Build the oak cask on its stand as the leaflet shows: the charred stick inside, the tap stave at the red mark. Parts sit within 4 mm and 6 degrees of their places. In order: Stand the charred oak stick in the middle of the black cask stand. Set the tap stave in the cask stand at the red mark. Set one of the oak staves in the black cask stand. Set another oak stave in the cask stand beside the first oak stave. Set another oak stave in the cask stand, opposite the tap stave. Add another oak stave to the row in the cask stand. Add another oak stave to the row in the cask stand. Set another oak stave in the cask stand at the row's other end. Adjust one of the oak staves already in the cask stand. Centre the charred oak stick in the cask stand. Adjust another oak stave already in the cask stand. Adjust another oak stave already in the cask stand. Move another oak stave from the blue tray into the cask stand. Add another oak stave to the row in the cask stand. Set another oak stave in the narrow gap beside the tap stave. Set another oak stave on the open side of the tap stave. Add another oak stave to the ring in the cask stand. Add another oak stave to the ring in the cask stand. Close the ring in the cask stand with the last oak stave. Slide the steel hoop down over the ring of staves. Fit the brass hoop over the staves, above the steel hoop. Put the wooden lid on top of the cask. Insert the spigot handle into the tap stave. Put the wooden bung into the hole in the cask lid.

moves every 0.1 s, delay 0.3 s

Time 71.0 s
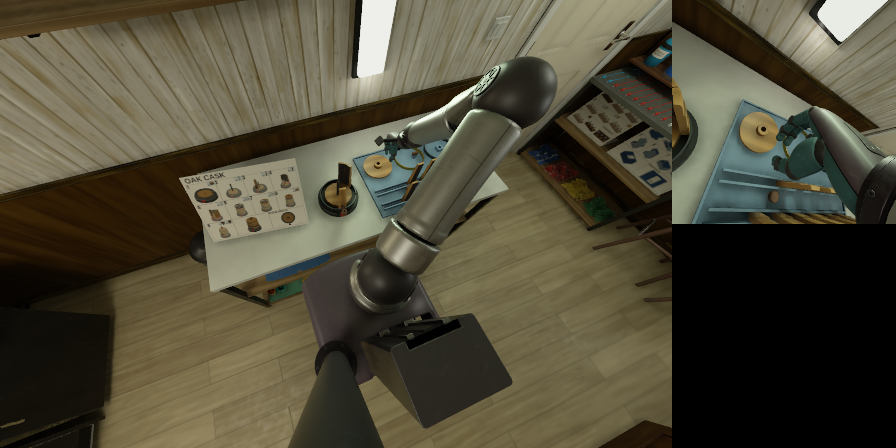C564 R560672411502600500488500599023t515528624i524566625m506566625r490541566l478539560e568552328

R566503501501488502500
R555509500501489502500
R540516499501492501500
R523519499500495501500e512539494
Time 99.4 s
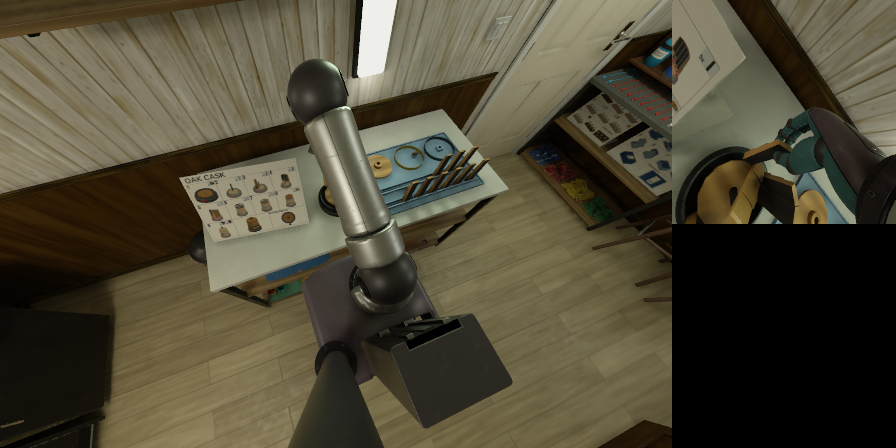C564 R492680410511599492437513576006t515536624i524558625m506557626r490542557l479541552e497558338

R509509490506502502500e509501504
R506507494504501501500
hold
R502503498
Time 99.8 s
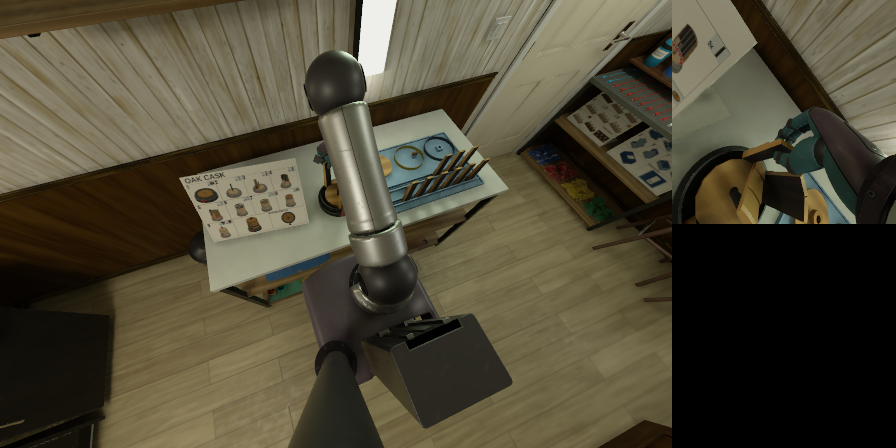C564 R494682407506600501438503579006t515536624i524557625m506557626r490542557l479541552e503556340

hold
hold
hold
Rt500506498i499497499m500496498
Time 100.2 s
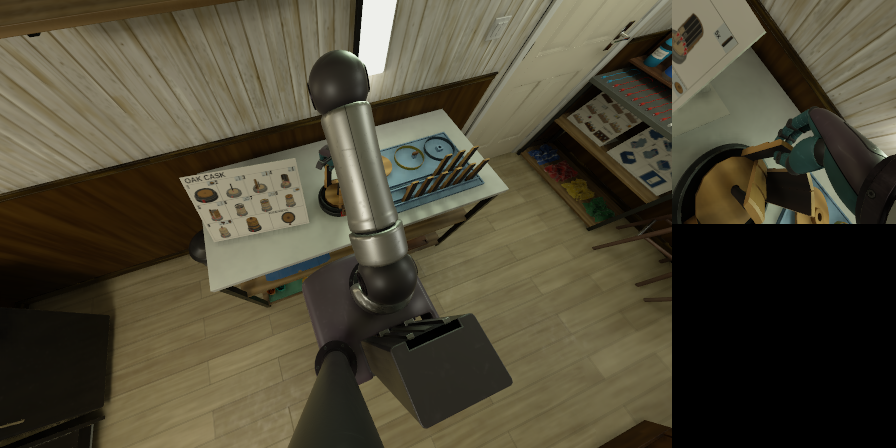C564 R496684406505600505439499579006t515536624i524557625m506557626r490542557l479541552e504556340

Rt500502500i500499500m500499500
Rt500499500i500501500m500501500
Rt500497500i500503500m500503500
Rt500495500i500506500m500505500
Rt500492499i500508500m500509499r500499504l500498502
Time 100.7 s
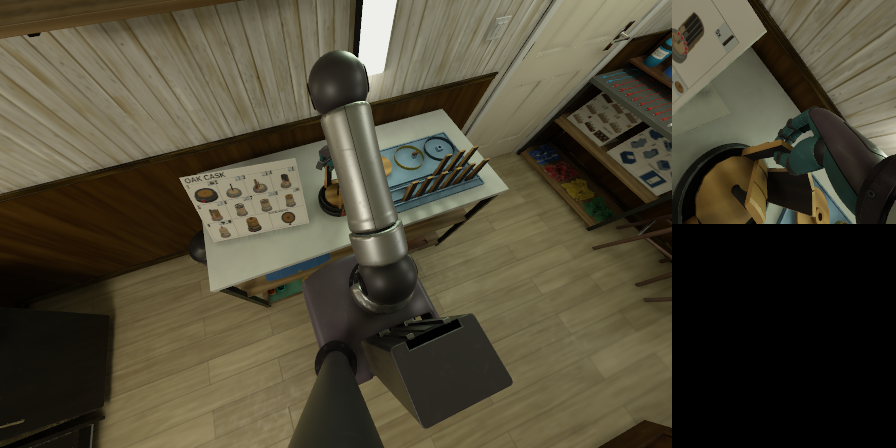C564 R496684406505600505439500579007t515535624i524557625m506557626r490542557l479541552e504557341

Rt500494500i500506501m500507500l501497503
Rt500497500i500503500m500504500l500499505
Rr500500502l500500504
Rm500499500r499500502
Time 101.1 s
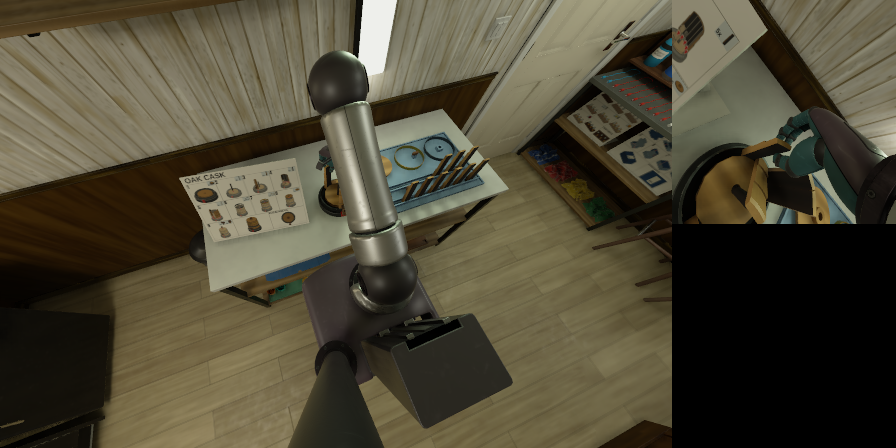C564 R496685406506600505439500579017t515531625i524563625m506563626r490542558l479541553e504557341

Rl500500502
Rr500500502
Rr500500502l501500502
hold
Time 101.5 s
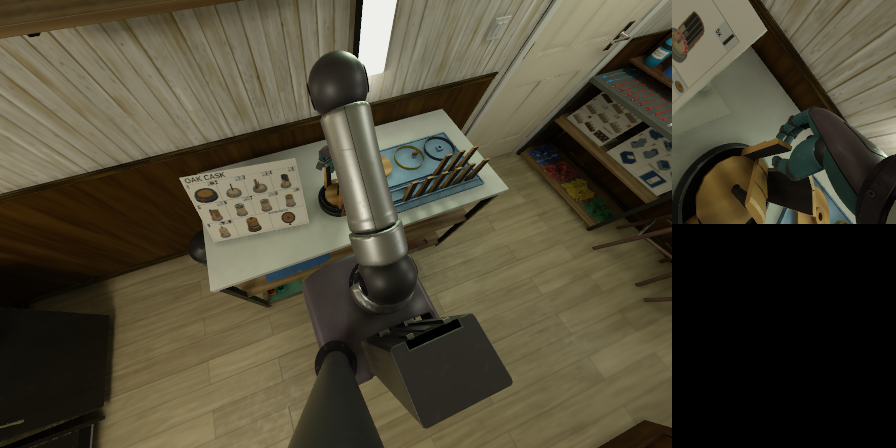C564 R496685406506600505439500579024t515527625i524566625m506566626r490541562l478539558e504557341

hold
R501492499r500499501
R501483499
R501470499r500499501
R502461499
R512459496499502501500
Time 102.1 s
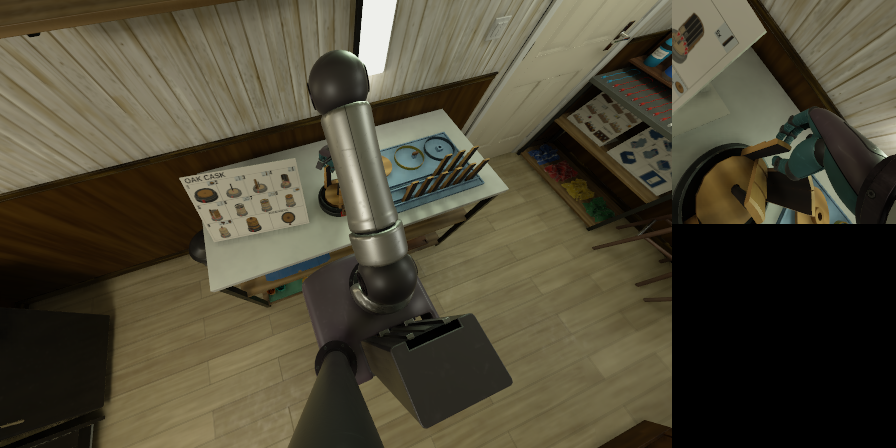C564 R496684406506600505439500579023t515527625i524566625m506566626r490541565l479539560e505556340

R526464491499505501500
R542476486498508502500
R552487482498511502500
R558496480498512502500
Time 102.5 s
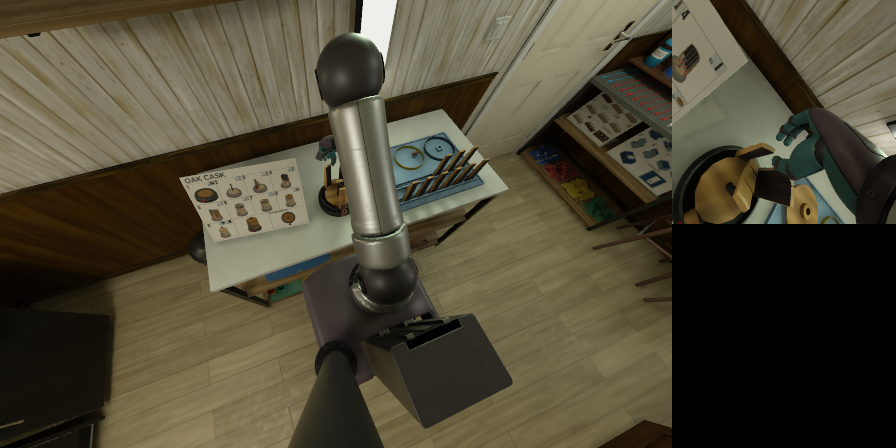C564 R498671405505600504440500580023t515527625i524566625m506566626r490540566l479539560e509548334

R559499479499512502500
R557499480499511503500
R554499481499511502500
R547499484498509502500
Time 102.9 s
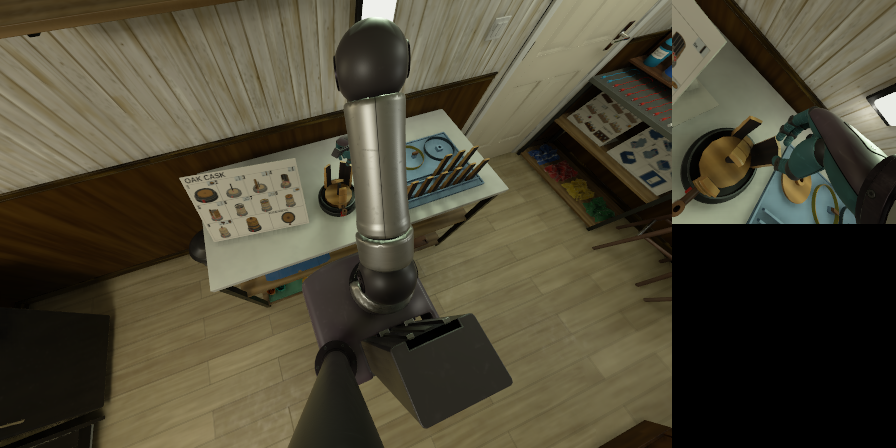C564 R514667400503600502450500587023t515527625i524566625m506566626r490540566l479539560e515542330

R538500486499508502500
R529500489499506501500
R520499492
R512499496500502500500
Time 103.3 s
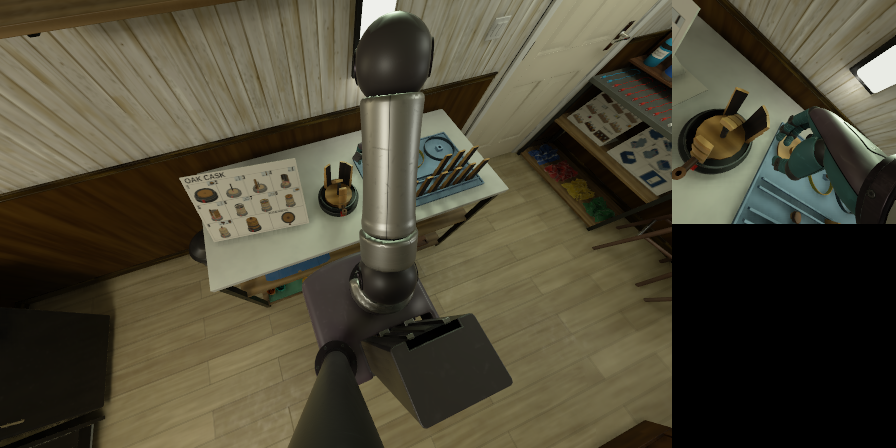C564 R532667394501600500461500592023t515527625i524566625m506566626r490540566l479539560e522541329

hold
hold
hold
hold
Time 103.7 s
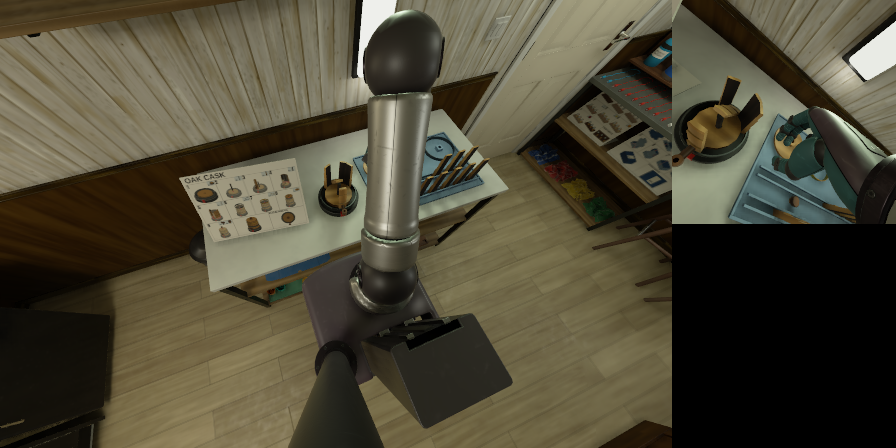C564 R538667392500600500465500594023t515527625i524566625m506566626r490540566l479539560e525540329

B500497500
B500491500
B500481500
B500470500
B501459499
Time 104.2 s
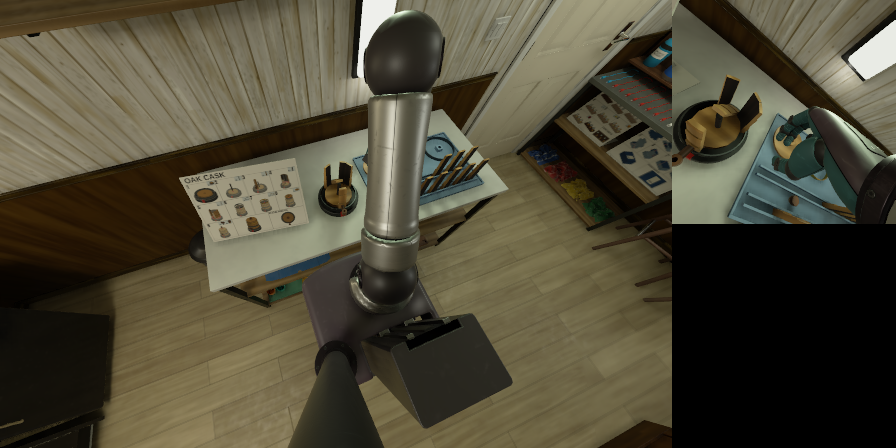C564 R539667392500600500465500594023t515527625i524566625m506566626r490540566l479539560e525540329

B501451499
B501445499
B500440500
R500499498 B500435500
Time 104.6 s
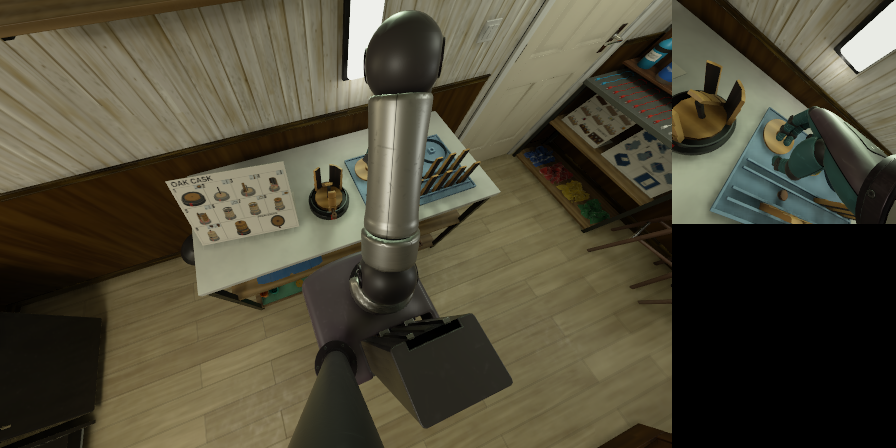C564 R539667392500600500465500594023t515527625i524566625m506566626r490540566l479539560e523540329

B501433499
B501432499
B501433499
B501435500
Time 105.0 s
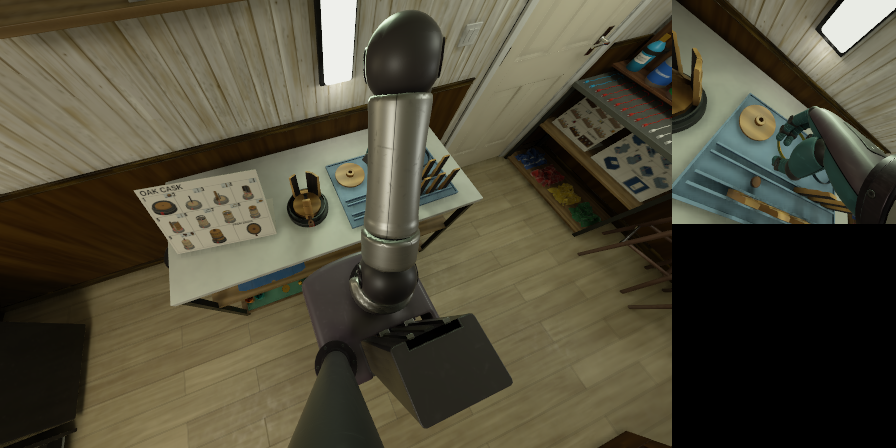C564 R539667392500600500465500594023t515527625i524566625m506566626r490540566l479539560e522540328

B501439499
B500444499
B500451500
B501460500
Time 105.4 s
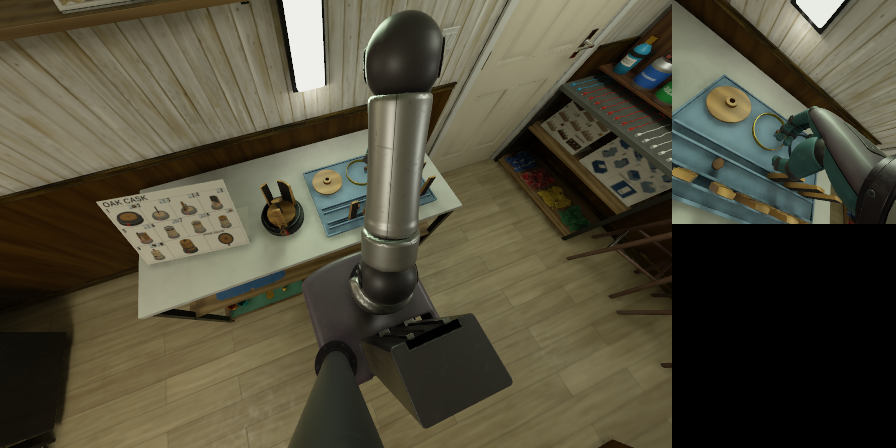C564 R538667392500600500465500594023t515527625i524566625m506566626r490540566l479539560e521540328

B501469500
B500479500
R498499498500500500500 B500489500
R499499498
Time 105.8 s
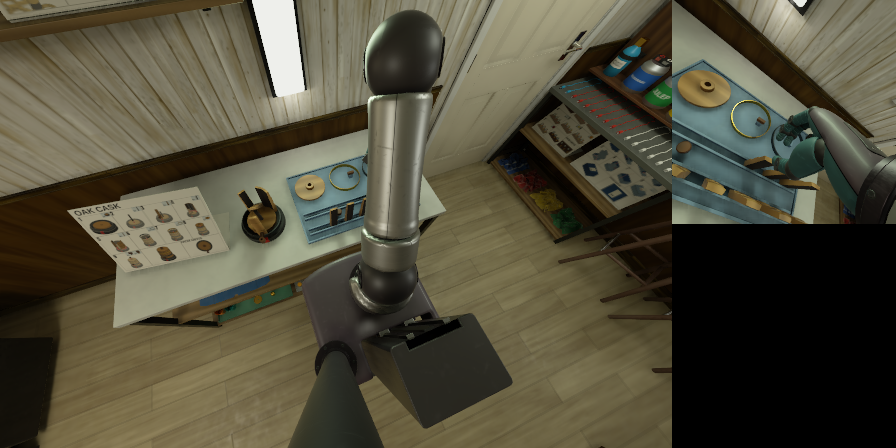C564 R538667392500600500465500594023t515527625i524566625m506566626r490540566l479539560e522540328

hold
hold
hold
R501501499
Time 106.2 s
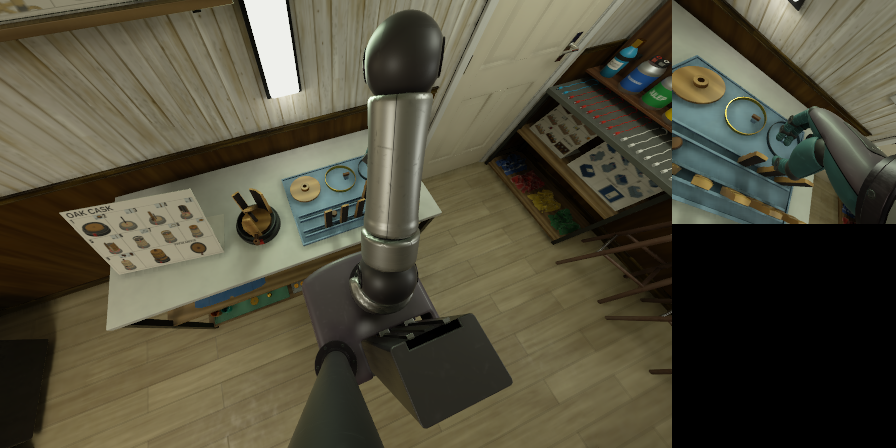C564 R538667392500600500465500594023t515527625i524566625m506566626r490540566l479539560e525540329

R502508499
R502517498
R503527498
R503532499
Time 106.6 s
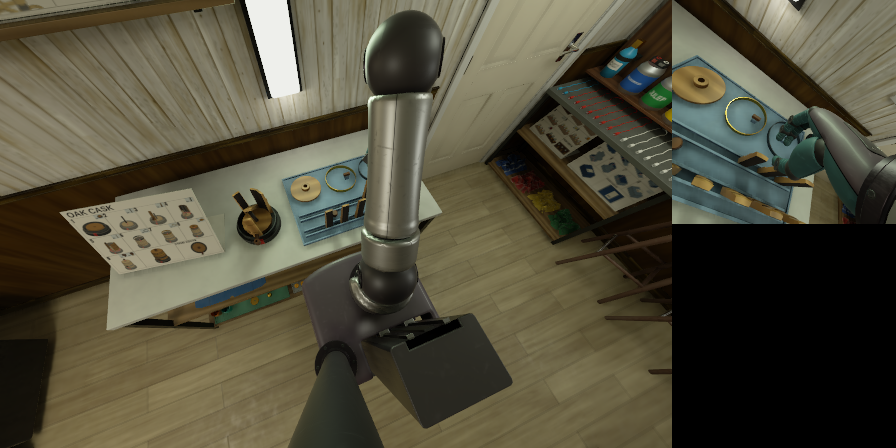C564 R538667392500600500465500594023t515527625i524566625m506566626r490540566l479539560e525540329

R503530499
R502523499
R501513498
R500506498
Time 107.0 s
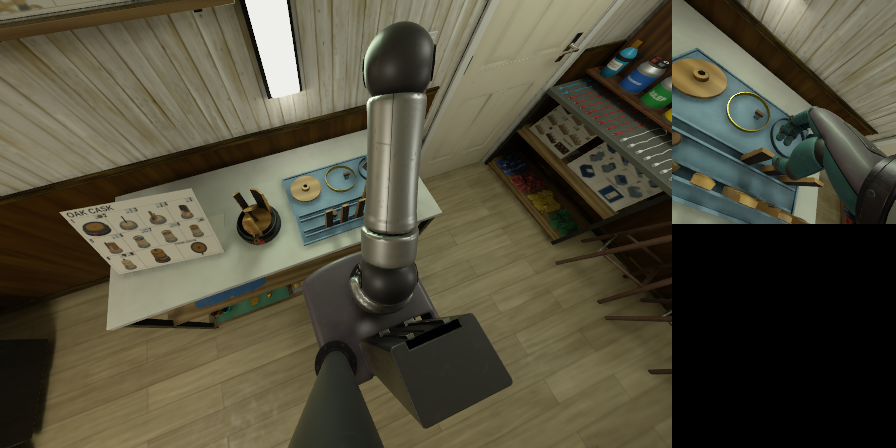C564 R539676392500600500465500594023t515527625i524566625m506566626r490540566l479539560e526545335

hold
hold
hold
hold
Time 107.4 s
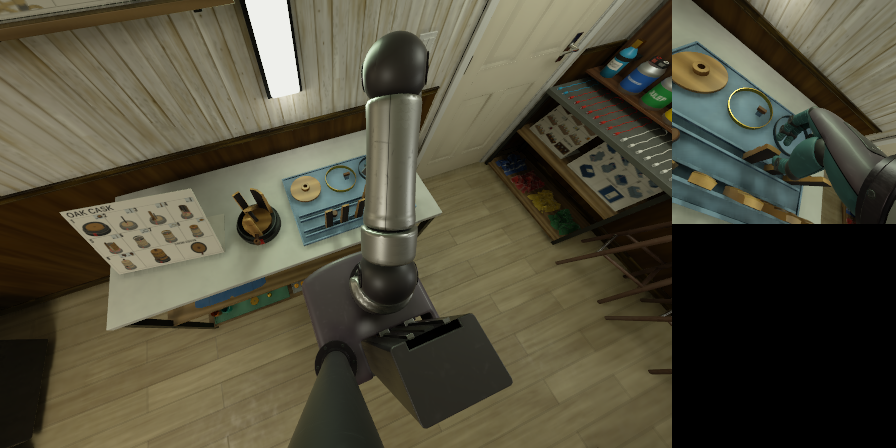C564 R539681391500600500465500594023t515527625i524566625m506566626r490540566l479539560e526550339

hold
R500499499
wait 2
R499505500500499500500
R499511501500498500500
R499518501
R500521500t500506500i500496500m500494500
R500519500
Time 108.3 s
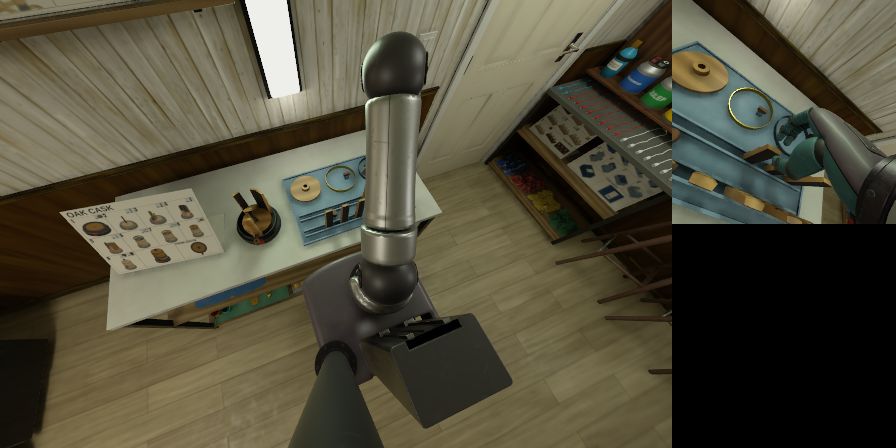C564 R539681392500600500465500594023t515527625i524566625m506566626r490540566l479539560e526550340

R500514499i500496500m500494500
R500508499t500505500i500496501m500494500
Rt500505500i500496500m500494500
Rt500505500i500495500m500494500
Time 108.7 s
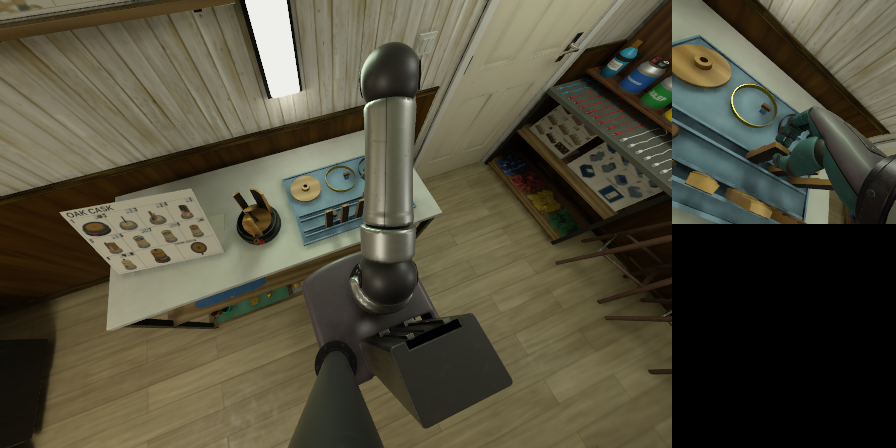C564 R539688392500600500463500593014t515532625i524562625m506561626r490540566l479539560e526556344

Rt500500499i500493499m500499499
Rt500500499i500496500
Rt501508498i499499499m500496498l500500499
Rt501512497i499500499m500494498r500500497l500500497
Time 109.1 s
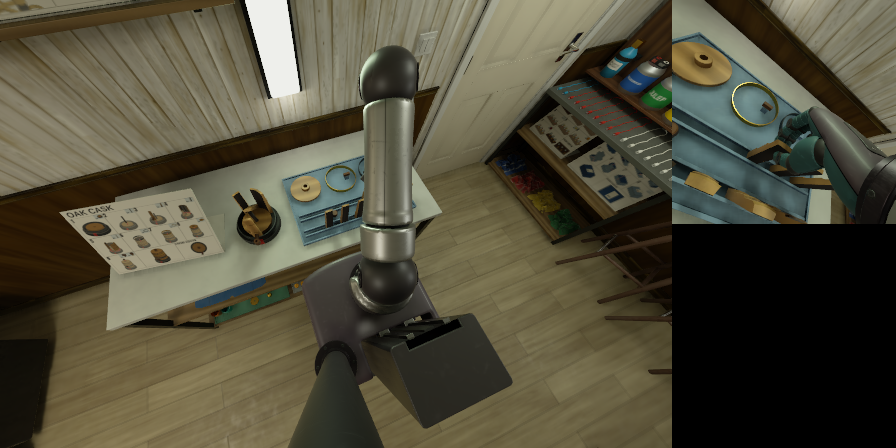C564 R539690392500600500463500593008t515535625i524558626m506556627r490540566l479539560e526557346

Ri499499499
Ri499497499r500500497
Ri499496499r500500497l501501497
Rt500509498
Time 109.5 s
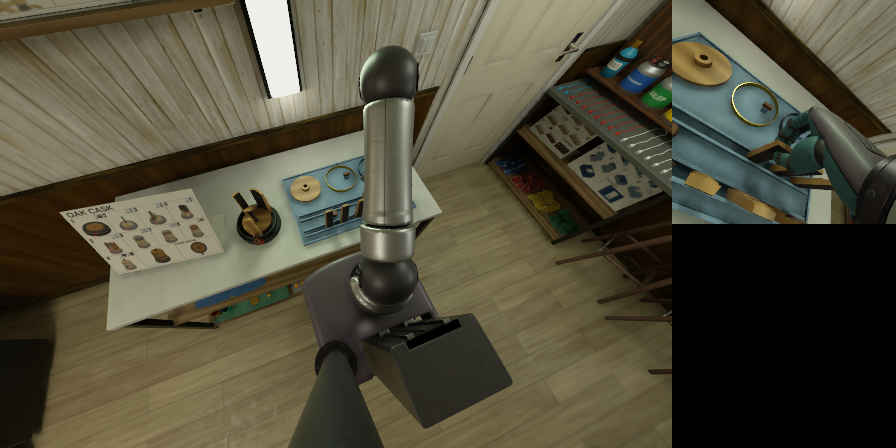C564 R539690392500600500463500593007t515535625i524558625m507556626r490540564l479539558e526557346

hold
Rr500501497l500500498
hold
R500495499
R500487499r500501499l500501499
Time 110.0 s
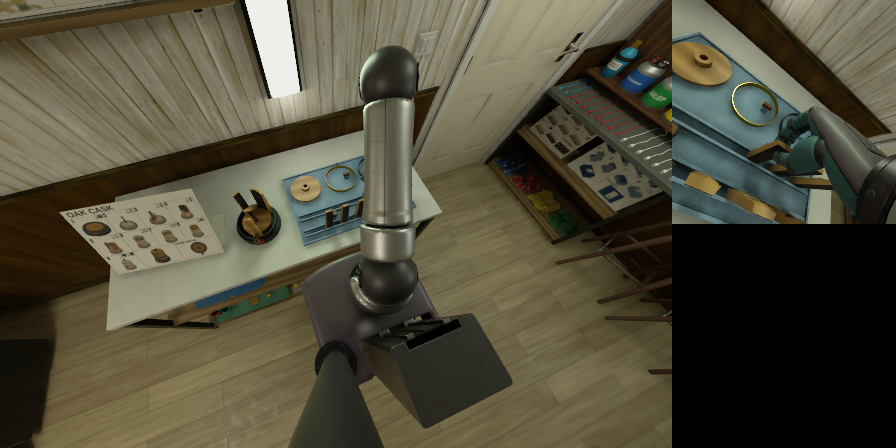C564 R539690392500600500463500593007t515535625i524558626m507556626r490540561l479540555e526557346

R497476498500497499500
R493466497500492499500
R483458496499484499500
R473452495499476499500e493469469
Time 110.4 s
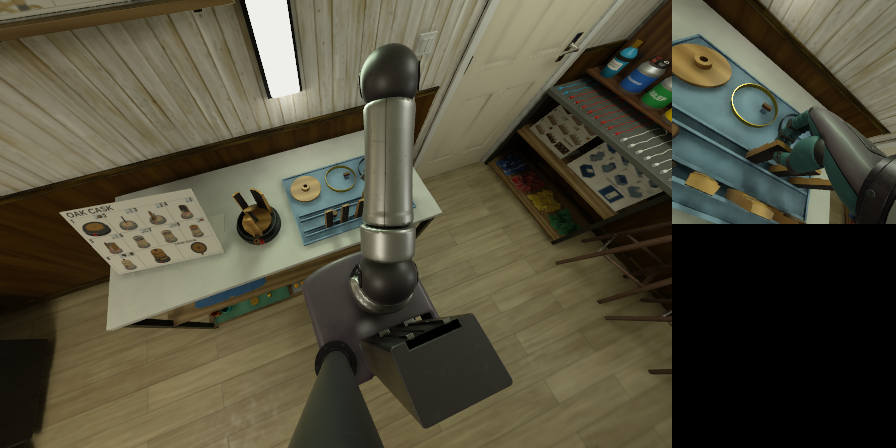C564 R539687392500600500463500593007t515535625i524558626m507556626r490541558l478540553e526556344

R463452493498472499500
R455455491498472499500
R447462489498477499500
R442470488499482500500
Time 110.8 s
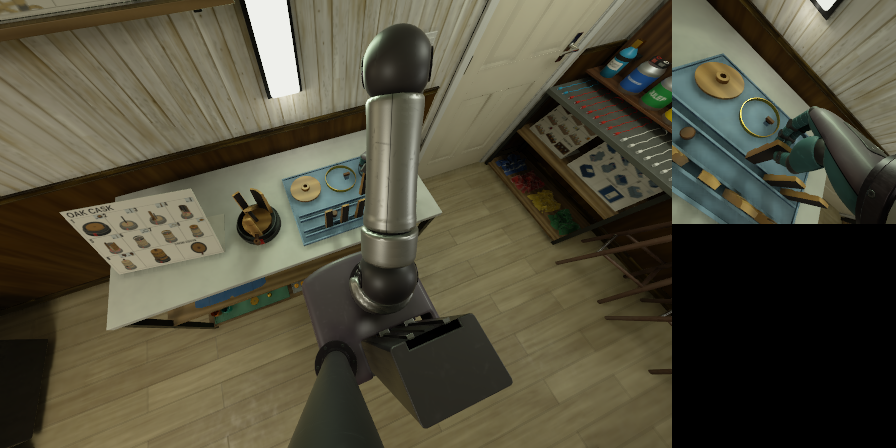C564 R532674391501600500446501584007t515536625i524558626m507556626r490542558l478541553e525546336

R438476488499487500500
R437479488500489500500
R437480488500490500500
R437481487500490501500
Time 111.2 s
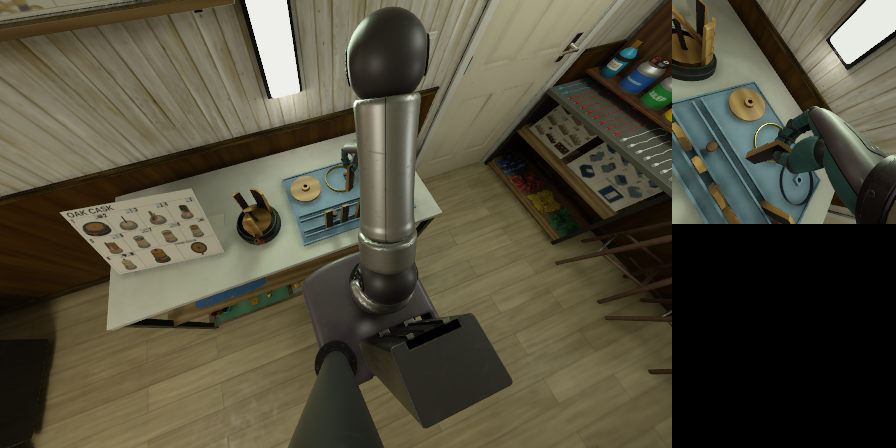C564 R515661388503600498426503567007t515536625i524558626m507556626r490542558l478541553e519538325

R437481488500491501500
R437481488500490501500
R437480488500490500500
R437480488500490500500
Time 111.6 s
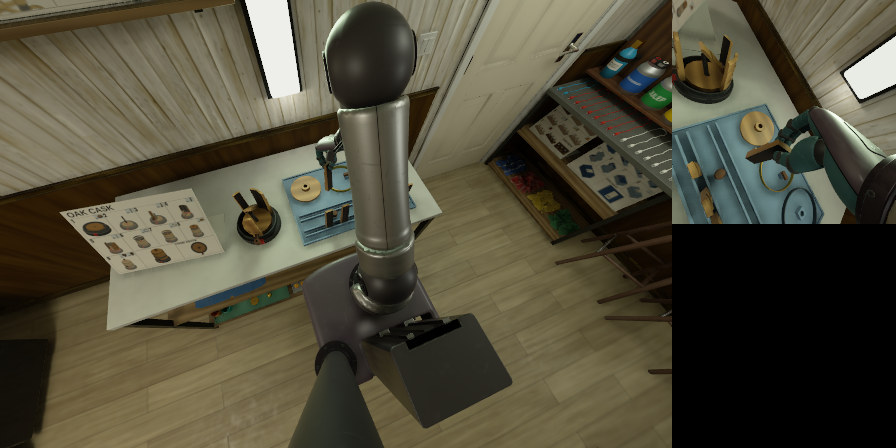C564 R493655384503600498418503558007t515536625i524558626m507556626r490542558l478541553e513534317

R438480488500491500500
R440481488500491500500
R446483489500492501500
R454485490500493501500
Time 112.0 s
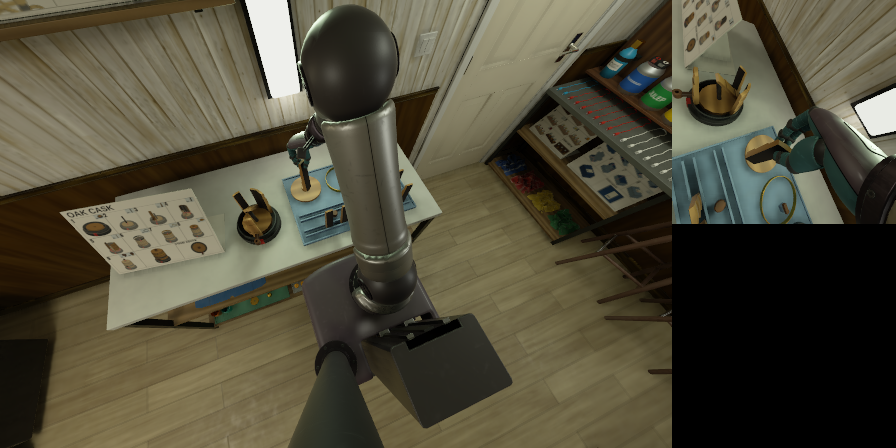C564 R472648380503600499412503548007t515536625i524558626m507556626r490542558l478541553e507533311

R464488492500494501500
R474491495
R484494497500497500500
hold
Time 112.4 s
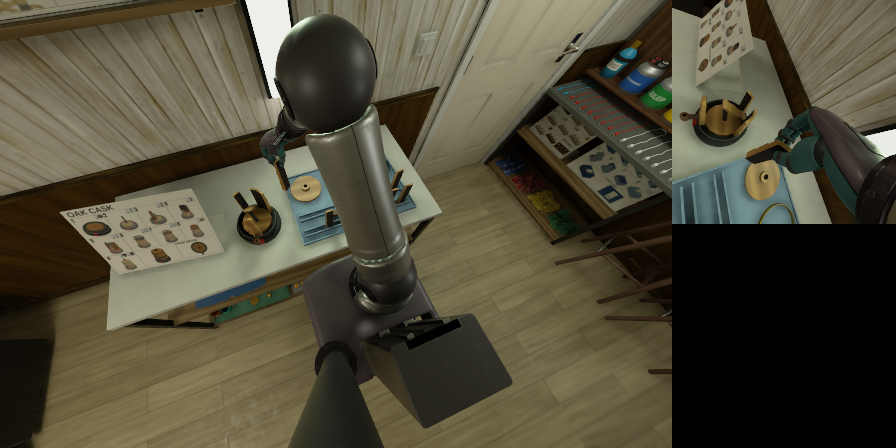C564 R453643377503600499408503540007t515536625i524558626m507556626r490542558l478541553e501533307

hold
hold
hold
R501499499
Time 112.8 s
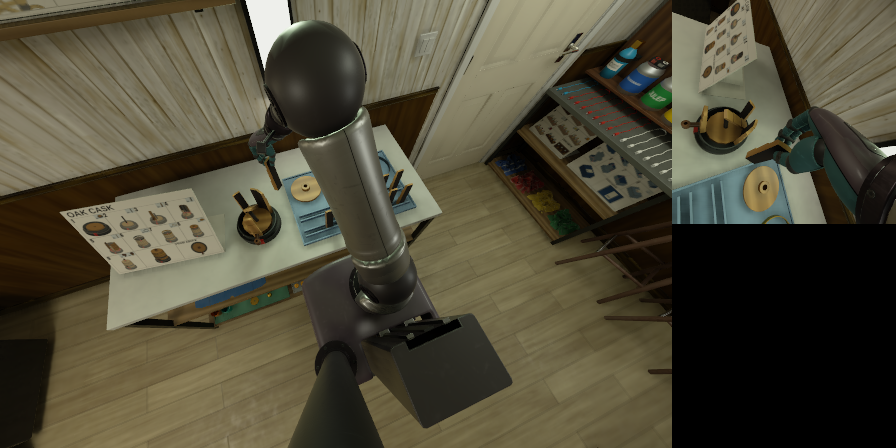C564 R448641376503600499407504536007t515536625i524558626m507556626r490542558l478541553e499533306

hold
R502499499
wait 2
R494498498
R484498496
R469498494501498501500
R458499492e485507501
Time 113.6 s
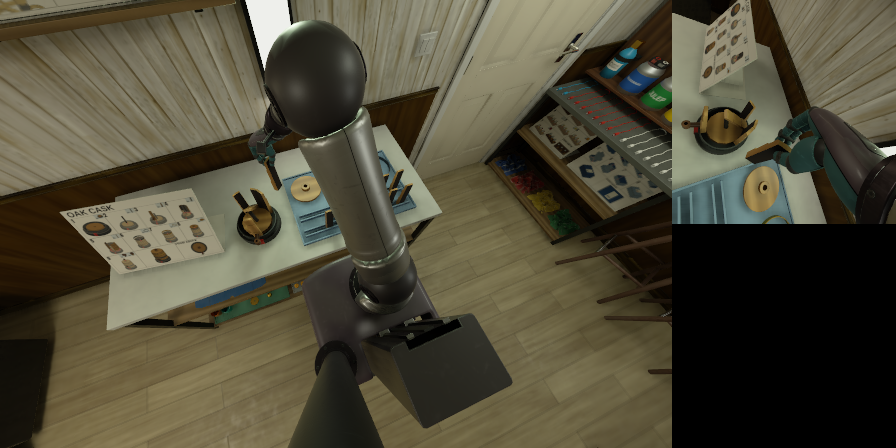C564 R448641376503600499407503536007t515536625i524558626m507556626r490542558l478541553e499533306

R448499490501497501500
R442499489501497501500
R438498488501496502500
R437498487501496502500
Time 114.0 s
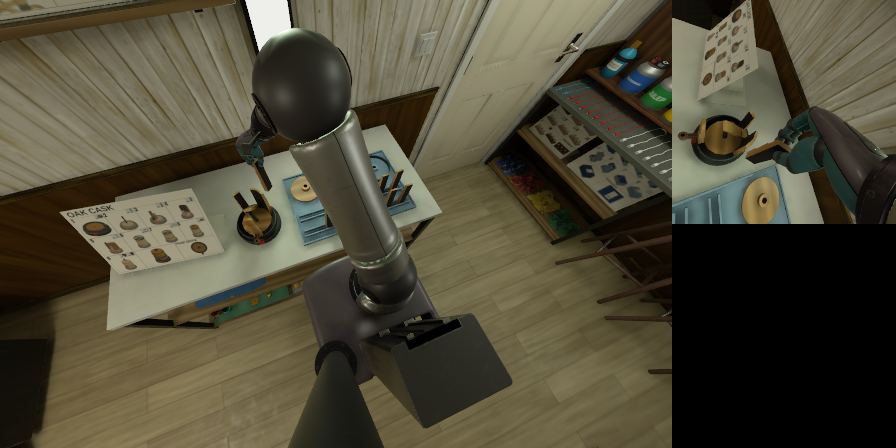C564 R437641374503600500406503535007t515536625i524558626m507556626r490542558l478541553e495535306

R437498488501496502500
R438500488502497502500
R444509489502497502500
R454522490501498501500e472527506
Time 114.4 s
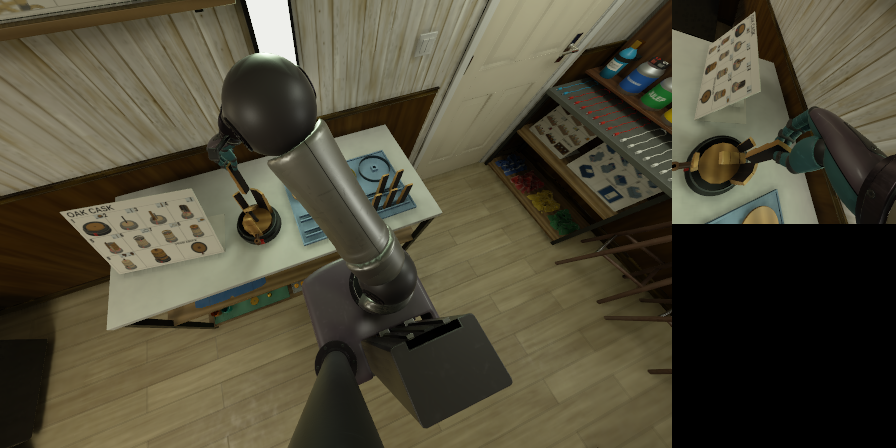C564 R416641370501600500405501531007t515536625i524558626m507556626r490542558l478541553e486539305

R472539495500500499500
R488552499498501496500
R499559501498503493500
R504558501497503492500
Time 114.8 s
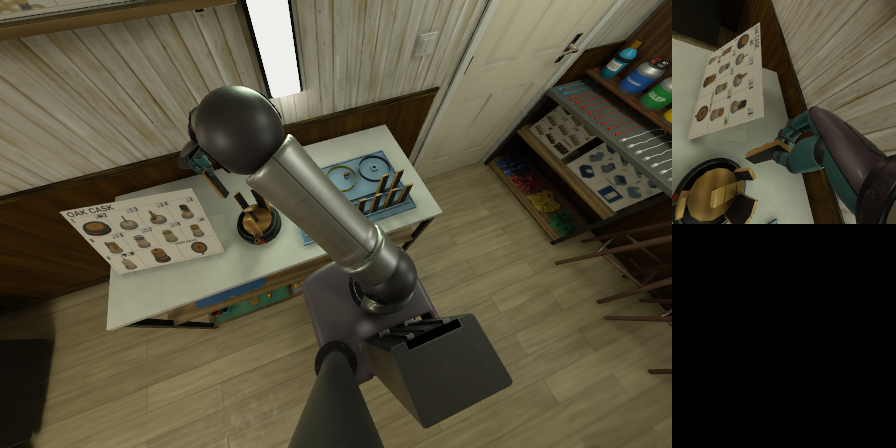C564 R397645367501600502404500528007t515536625i524558626m507556626r490542558l478541553e475547305

R507551499498503493500
R509542498498501495500e487523510
R509530497499501497500e493515509
R507521498
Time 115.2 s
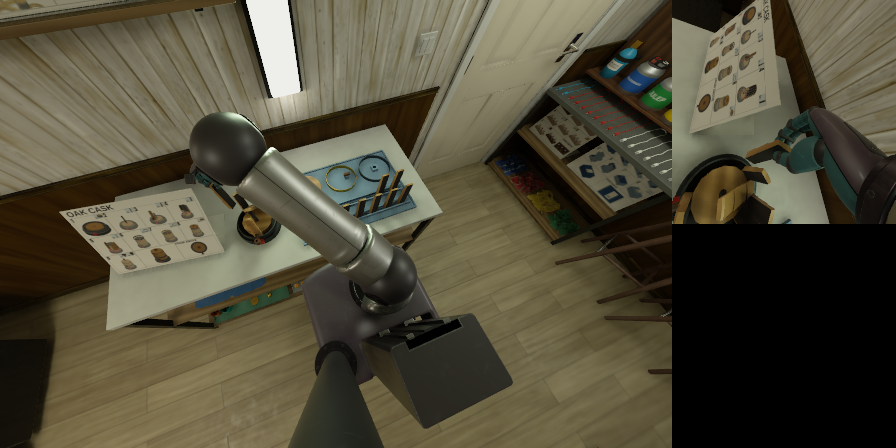C564 R396665367509600498405509530007t515536625i524558626m507556626r490542558l478541553e467558308

R505511498500500499500
hold
hold
hold
